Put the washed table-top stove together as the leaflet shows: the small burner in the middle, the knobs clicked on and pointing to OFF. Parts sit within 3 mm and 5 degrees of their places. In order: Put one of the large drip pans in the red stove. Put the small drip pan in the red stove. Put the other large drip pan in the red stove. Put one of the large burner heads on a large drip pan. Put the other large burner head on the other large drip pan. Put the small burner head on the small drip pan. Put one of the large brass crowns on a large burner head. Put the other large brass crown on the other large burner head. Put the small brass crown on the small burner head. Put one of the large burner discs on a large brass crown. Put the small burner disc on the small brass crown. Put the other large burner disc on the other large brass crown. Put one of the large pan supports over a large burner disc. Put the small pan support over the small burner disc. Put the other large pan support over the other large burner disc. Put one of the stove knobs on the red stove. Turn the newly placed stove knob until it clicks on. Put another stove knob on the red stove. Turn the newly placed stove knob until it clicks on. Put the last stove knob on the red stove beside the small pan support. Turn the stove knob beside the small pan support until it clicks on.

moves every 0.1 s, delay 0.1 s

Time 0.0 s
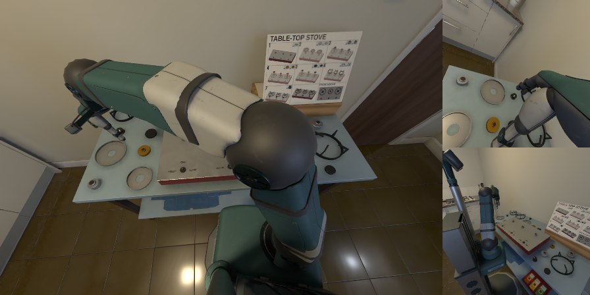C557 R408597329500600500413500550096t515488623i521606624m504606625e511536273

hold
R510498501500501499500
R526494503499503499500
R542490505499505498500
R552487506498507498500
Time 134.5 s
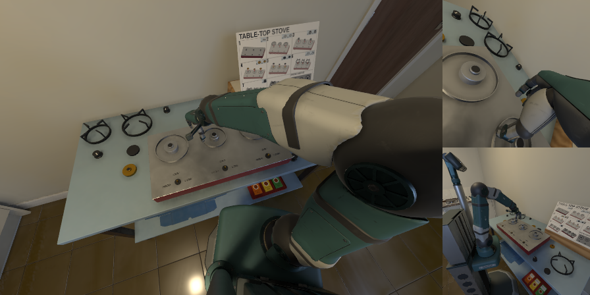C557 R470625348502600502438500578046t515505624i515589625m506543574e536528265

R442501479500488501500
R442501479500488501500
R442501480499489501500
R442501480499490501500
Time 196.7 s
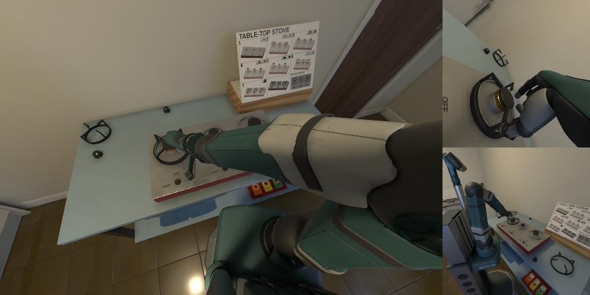C557 R456623331485592537416468543039t515509624i515584625m507544574e540527258

R464486470502487498500t501507500i501493500m500500499
R459491466502486499500t500502500i500497500m500500501
R457493464502486499500t500507500i500493500m500500499
R458494465502487499500t500501500i499501500m500500501
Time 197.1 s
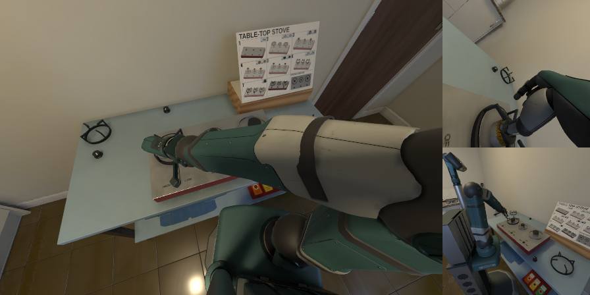C557 R441617320481591537409470527033t515513624i516579625m507544574e540527256

R461495466502487499500
R465495469502489500500t500498500i500503500
R471496473501491500500
R479497481500494500500
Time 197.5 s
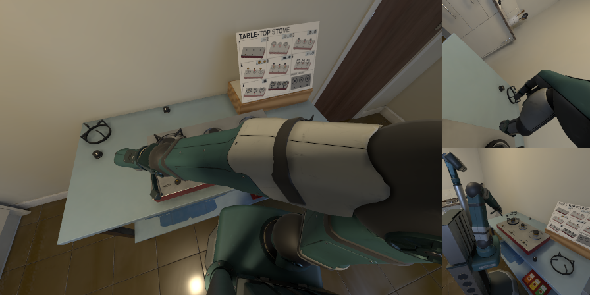C557 R426615308476590536405471510032t515514624i515580625m507544574e535527258

R489498489500497500500
hold
R500500498
hold
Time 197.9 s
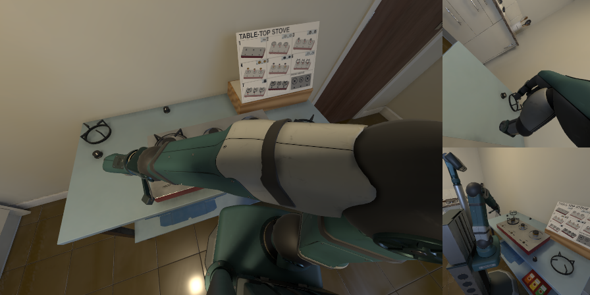C557 R422614304475590535405471506033t515514624i515580625m507544574e533527259

B500500498
B500500493
B500500484
B500500475
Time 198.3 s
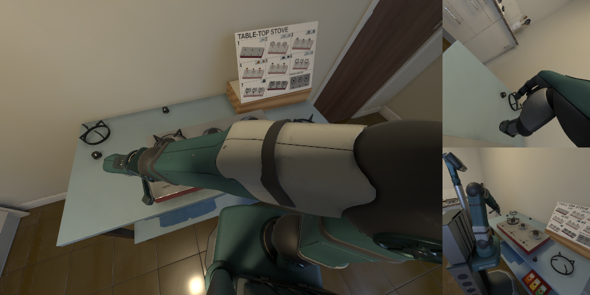C557 R422614304475590535405471506033t515514624i515580625m507544574e533527259

R500500501 B500500467
B500500459
B500500451
R501499501 B500500444
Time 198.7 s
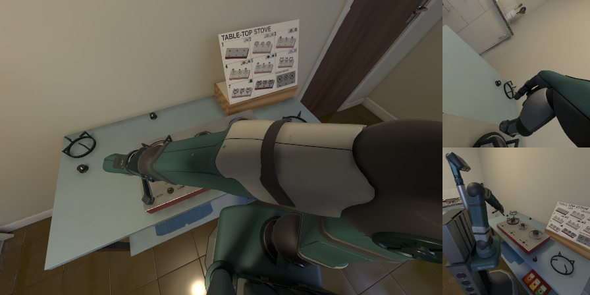C557 R422614304475590535405471507033t515514624i515580625m507544574e532527258

B500500438
B500500432
B500500427
B500500422
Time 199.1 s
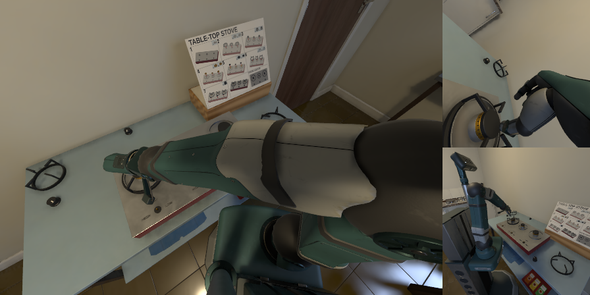C557 R422614304475590536405471507033t515514624i515580625m507544574e532527258

B500500419
B500500416
R501500501 B500500414
B500500412
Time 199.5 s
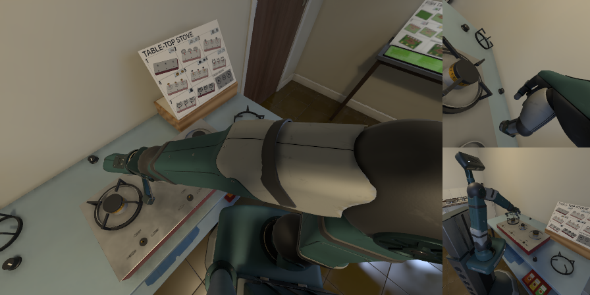C557 R422614304475590535405471507033t515514624i515580625m507544574e532527258

B499500412
B499500412
B500500414
B500500416
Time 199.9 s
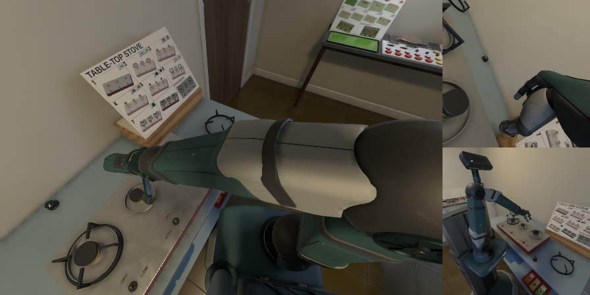C557 R422614305475590536405471507033t515514624i515580625m507544574e532527258

B500500420
B500500423
R500500500 B500500428
R500500500 B500500433
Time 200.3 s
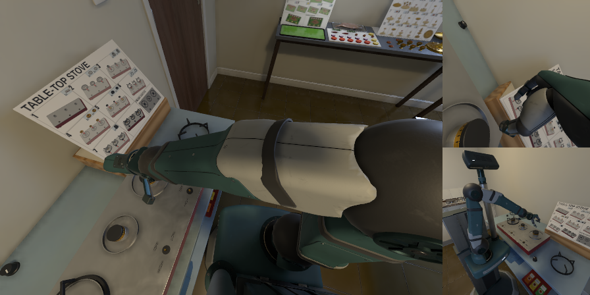C557 R422614305475590536405471507033t515514624i515580625m507544574e532527258

B500500440
B500500447
B500500454
R500500500 B500500461
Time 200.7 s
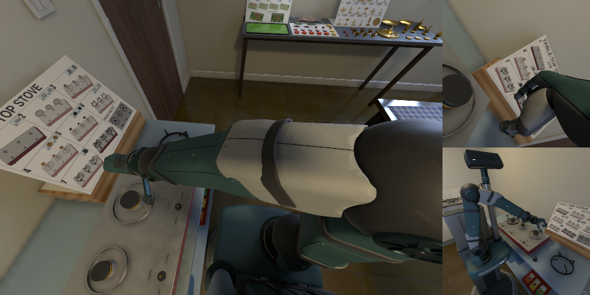C557 R422614304475590535405471507033t515514624i515580625m507544574e532527258

B500500469
B500500477
R500500499 B500500487
B499500495
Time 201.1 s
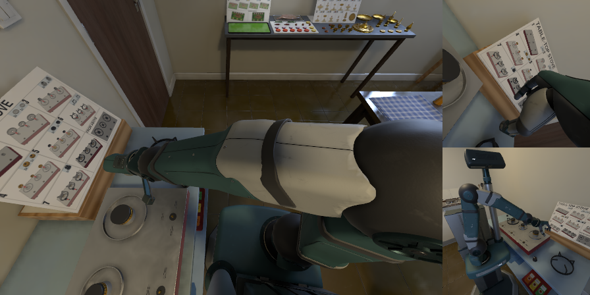C557 R422614304475590535405471507033t515514624i515580625m507544574e533527259

B494500503
B484500510
B473499517
B463499522
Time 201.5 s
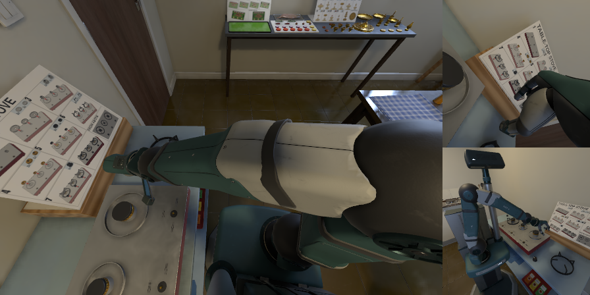C557 R422614304475590535405471507033t515514624i515580625m507544574e533527260

R500499499 B454499526
B445498530
R499499498 B438498536
B433498539
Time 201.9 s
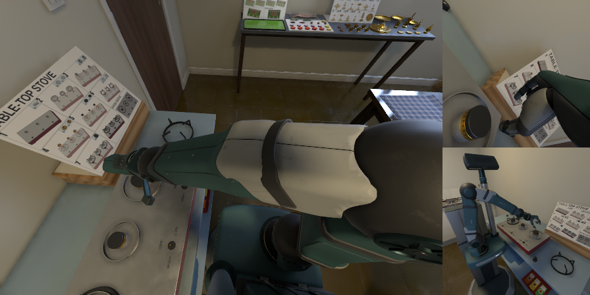C557 R422614304475590535405471506033t515514624i515580625m507544574e534527262

B431497541
B429497543
B429497541
R501500500 B431498539
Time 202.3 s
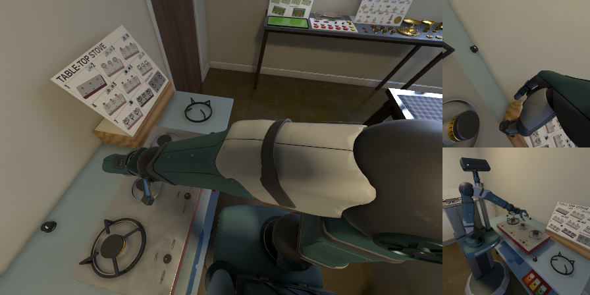C557 R422614304475590535405471506033t515514624i515580625m507544574e534527263

B435498538
B441498535
B449498531
B457499525
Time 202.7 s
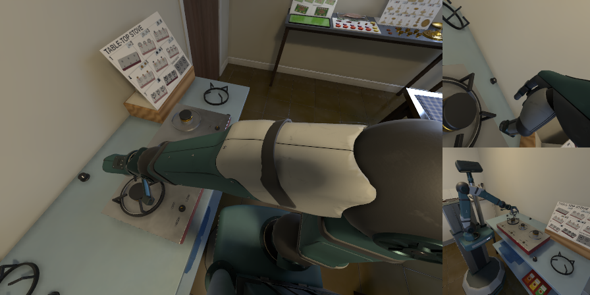C557 R422614304475590535405471506033t515514624i515580625m507544574e533527262

B466499519
R500500501 B476499514
R501500501 B488499507
R501500502
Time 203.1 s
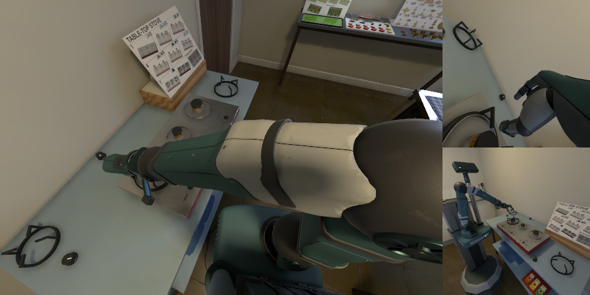C557 R422614304475590535405471506033t515514624i515580625m507544574e533527260

hold
hold
hold
hold
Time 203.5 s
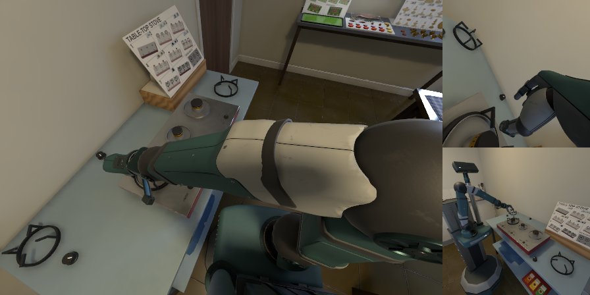C557 R422614304475590535405471507033t515514624i515580625m507544574e533527259

R500500500
hold
hold
hold
R488505492500497500500 B500500500
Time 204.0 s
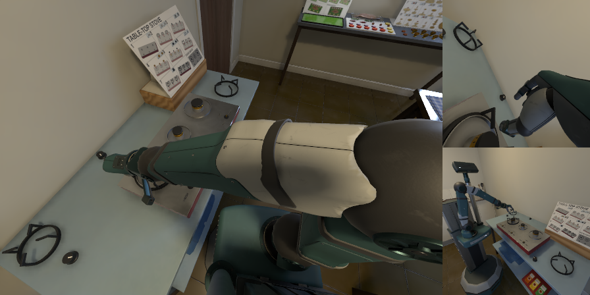C557 R422614304475590535405471506033t515514624i515580625m507544574e533527259

R474510483501494500500
R462515476501492499500
R457517472501491499500
R454518469501491500500
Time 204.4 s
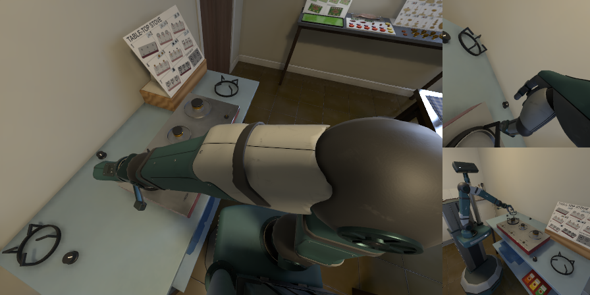C557 R413618299473590534404471500033t515514624i515580625m507544574e525529260

R453518468501491501500
R454518467501491501500
R454518467501491500500
R453518468501492500500
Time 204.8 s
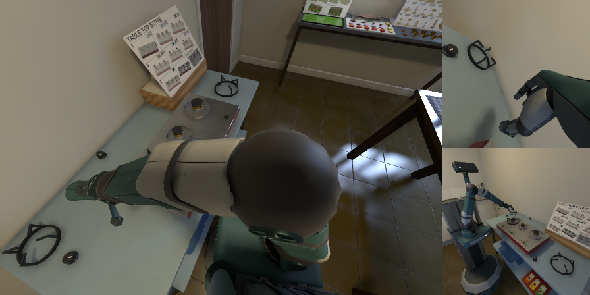C557 R394625287469590532405472487033t515514624i515580625m507544574e509535262

R453518468501492501500
R454518468501493501500
R454518467501493501500
R454518468501493501500
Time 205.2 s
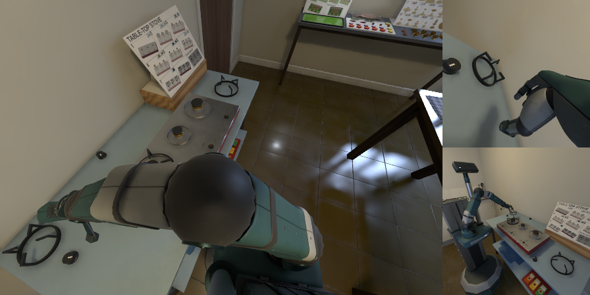C557 R375632275467589530407473477033t515514624i515580625m507544574e492544260

R455517469502494501500
R460515471501494501500
R465514475501495501500
R474512481
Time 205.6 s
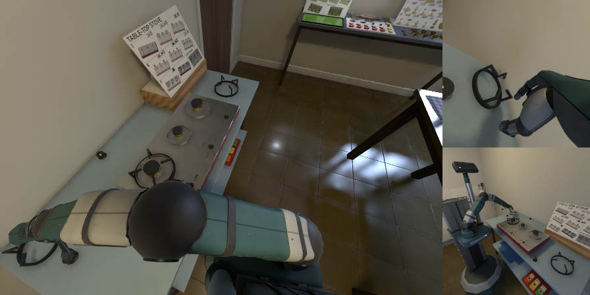C557 R357640263464589529409474468033t515514624i515580625m507544574e479558257

R481510487500498501500
R490505492
R497502496500499500500
hold
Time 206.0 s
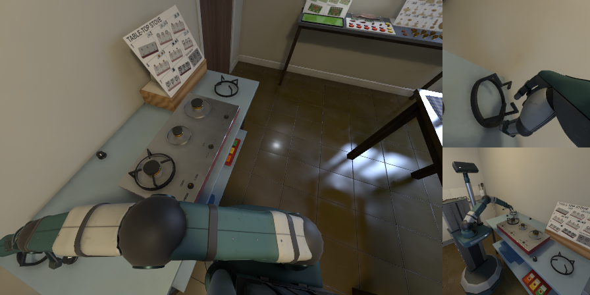C557 R348644258463588528410473465033t515514624i515580625m507544574e472566255

hold
R502506500501499501500
R503512500
R503515500
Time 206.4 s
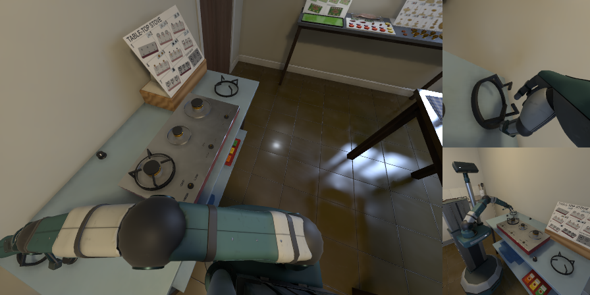C557 R348645257462588529411473464033t515514624i515580625m507544574e472566255

R501513500
hold
R500502500
hold
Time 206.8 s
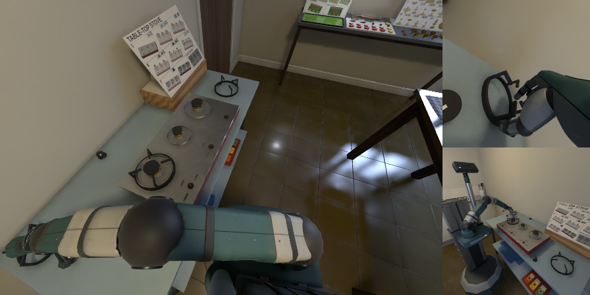C557 R349650257462588529411473464033t515514624i515580625m507544574e471568255

hold
Rt500512500i500488500
hold
Rt500504500i500495500
Rt501504499i501497499m500500499
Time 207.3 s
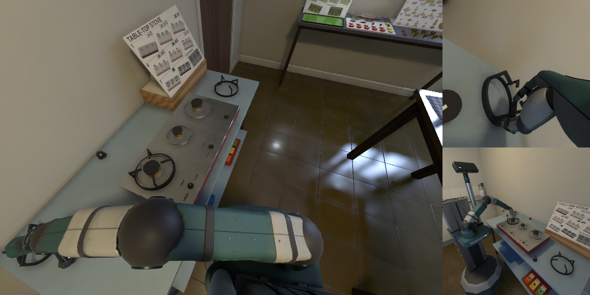C557 R349650257462588529411473464021t515521625i515571625m507544574e471568255

Rt501509498i501493498m500500497
Rt501512498i501490498
R501495500t501511498m500500497
R500488500t501512498i501489498m500500497
R500477500m500500497
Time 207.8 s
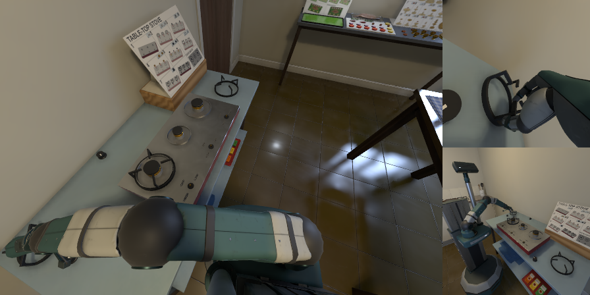C557 R349649257462588529411474464019t515523624i516571625m507544571e471568255

R501467500m500500497
R503458502m500500497
R507454505500501500500
R512455510m500500497
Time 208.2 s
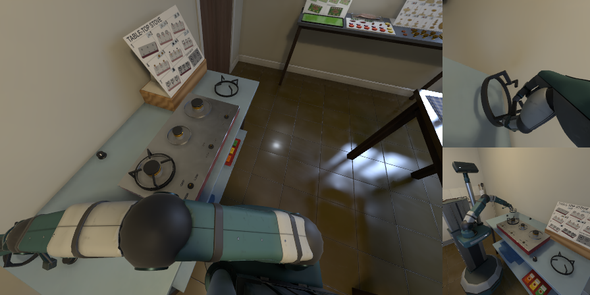C557 R350635258462588529411474464019t515523624i516571625m507544567e475562255

R519459515500502500500
R525466521500504501500
R531474526499505500500m500501498
R534482529499505500500
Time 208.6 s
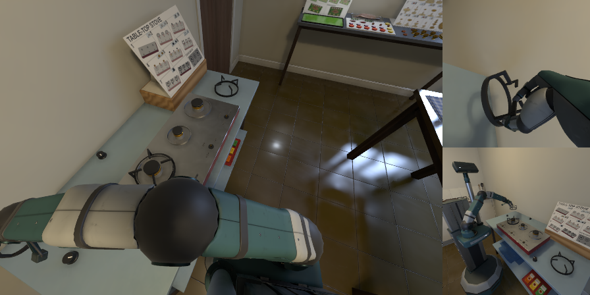C557 R358620265463588530409473467019t515523624i516571625m507544564e484551257

R535488530500506500500
R536492532500506500500
R537493532500506499500
R537494532499507499500
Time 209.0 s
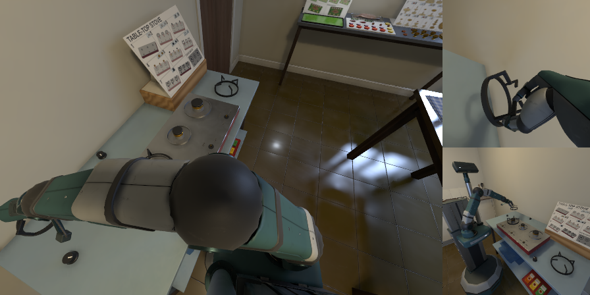C557 R373616277466588533407473475020t515523624i516571625m507545563e496542260

R536494533499507500500
R536494533500507500500
R537494533500507500500
R537494533500508500500
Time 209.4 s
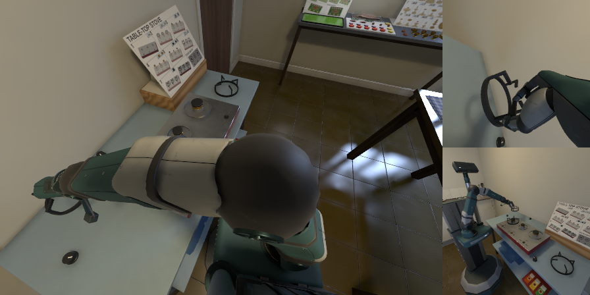C557 R388613290469588535405473484020t515523624i516571625m507545563e507535262

R537494533499508500500
R537494533500508500500
R537494533500508499500
R537493533500509499500
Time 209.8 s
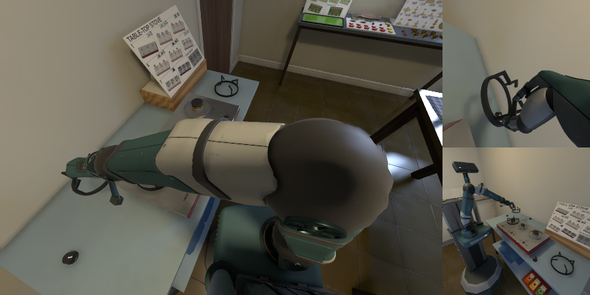C557 R403611302473588538404473495020t515523624i516571625m507545563e518531262

R536494533499509500500
R537494533500509500500t503512497
R537494533500509500500
R537493533500510500500
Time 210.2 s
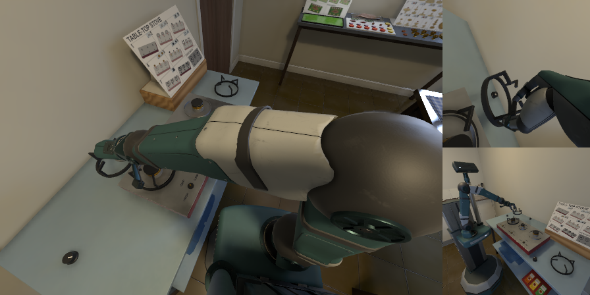C557 R418609315478589540404473507020t515523624i516571625m507545563e527529262

R537493534500510500500
R537494534500510500500
R537494533500510500500
R538494533500511500500
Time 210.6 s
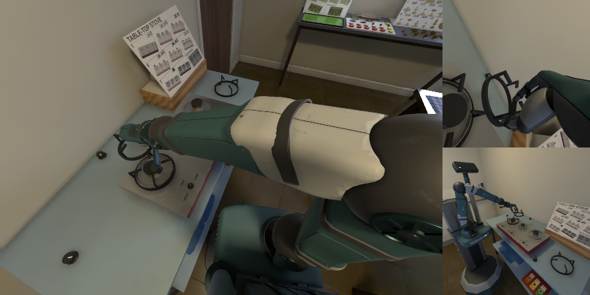C557 R433607328484589542406473520019t516523624i516571625m507545563e535527260

R538493534500511500500
R537495534500511500500
R537498534500511500500t501511498
R535506532500511500500
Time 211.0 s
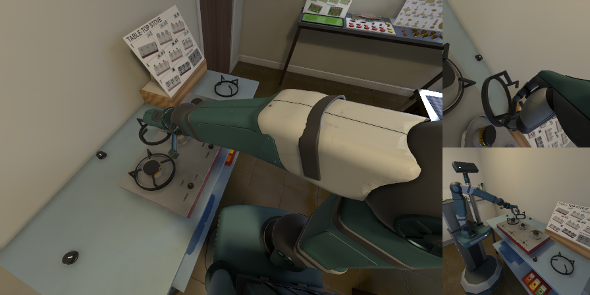C557 R448605341490589544410474534019t516523624i516571625m507545563e540527258

R532518528500510500500
R524530521500507500500
R515536514501504500500
R508535507501502500500
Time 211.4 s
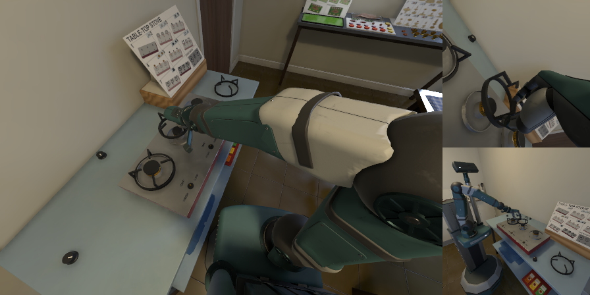C557 R459614350496590544415474545020t516523624i516571625m507545563e539527260

R504529503
R502518501
R501508500
hold
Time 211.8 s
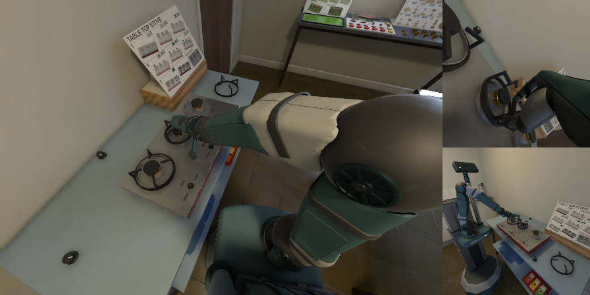C557 R461625352496589545415474546020t516523624i516571625m507545563e534528266

hold
hold
R498504499
R497508498500500501500
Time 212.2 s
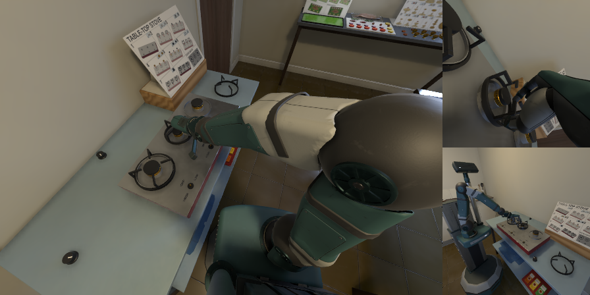C557 R461625352496589545415474546020t516523624i516571625m507545563e534528266

R498509498499501502500t500511498i501488497
R500506498497503503500
R500503497493505505500
R498500497490508507500
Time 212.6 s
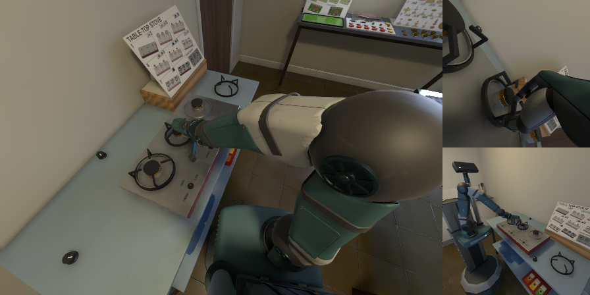C557 R460628351495591542417473549020t515523624i515570625m507545563e532529268

R497498497488510509500
R497498497487511510500
R498499497488512511500
R497499497489512512500
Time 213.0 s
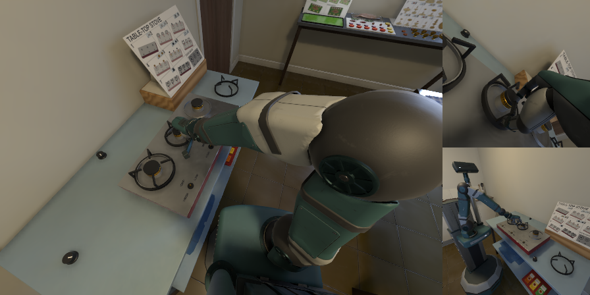C557 R459628349488596527429473565020t515523624i515570625m507545563e532529268

R497499497489512512500
R497499497490512512500
R498499497492511512500
R498500497493510512500
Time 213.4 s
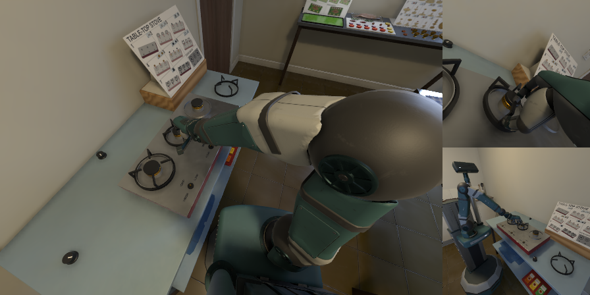C557 R457629348475596516446473580020t515523624i515570625m507545563e532529268

R498499498495508510500
R498500499496506508500
R499501499498504505500
R500503499499502503500
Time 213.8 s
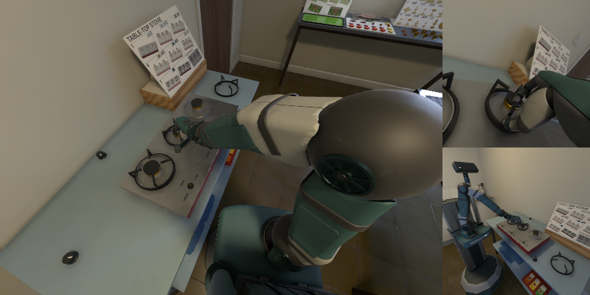C557 R456629347464593512459473587020t515523624i515570625m507545563e532529268

hold
hold
hold
R500501500t501506499i501494499
Rt499500500i499500500
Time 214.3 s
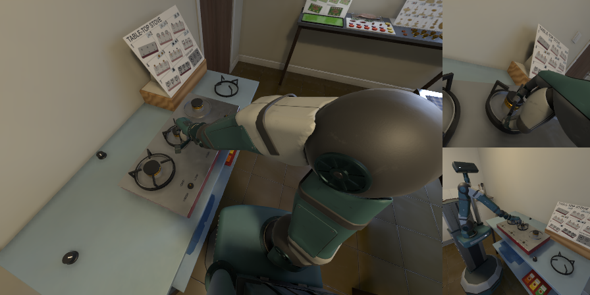C557 R456629347463592512460473588020t515523624i515570625m507545563e531529269

Rt500498500i500502500
Rt500496500i500504500
R500500500t500493500i500508500m500499503
Rt500493500i500509500m500499506
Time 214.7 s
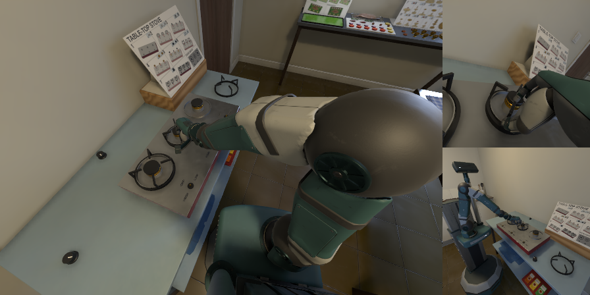C557 R455630347463592512460473588024t515520624i515572625m507545563e531529269

Rt500496500i500506500m500500506
Ri500502500m500500506
Ri500499500m500500505
R500500500m500500504
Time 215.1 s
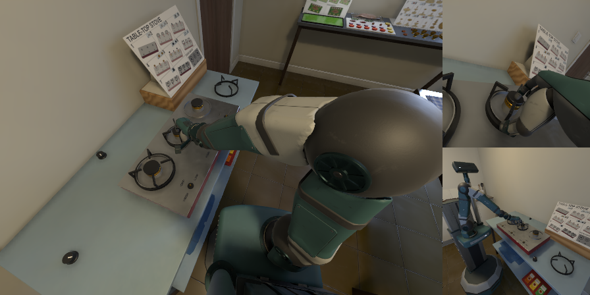C557 R455630347463592512460473588033t515514624i515581625m507544570e531529269

R500493500
R500480500
R505473509501501499500m500500501
R514478525502503497500
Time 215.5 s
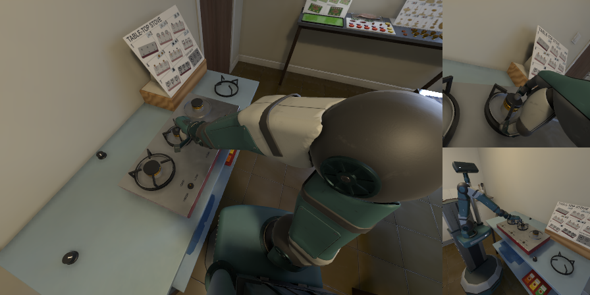C557 R455626347463592512460473588033t515514624i515579625m507544573e533528267

R521487540503505495500t500496500i500504500
R525496548504505495500
R527501551505505494500
R529503553505505494500
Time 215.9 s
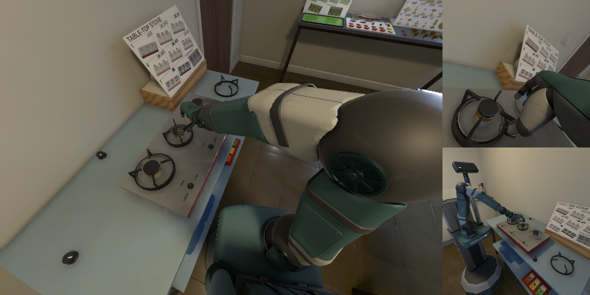C557 R463620361469593517463472589037t515511624i515582625m507544574e534528269

R529503554505505494500
R530503553505505494500
R530504553504504493500
R530504553504504493500
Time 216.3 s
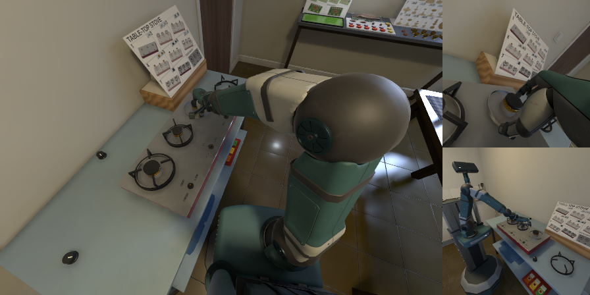C557 R474621382478594525467469589038t515510624i515583625m507544574e531532280

R529503553504503493500
R529503553504503493500
R529503553504502493500
R529503553504502493500
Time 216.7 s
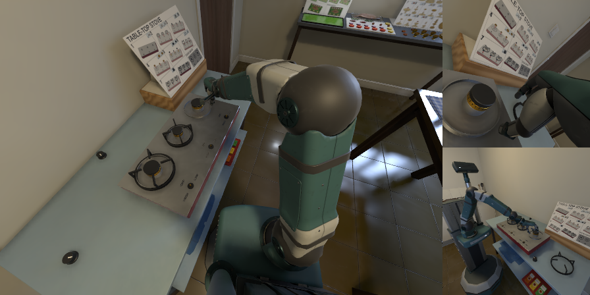C557 R485622404489595530468468589038t515510624i515583625m507544574e530537292

R529503553504502493500
R529504552504501493500
R529504553503501493500
R529504553503501493500
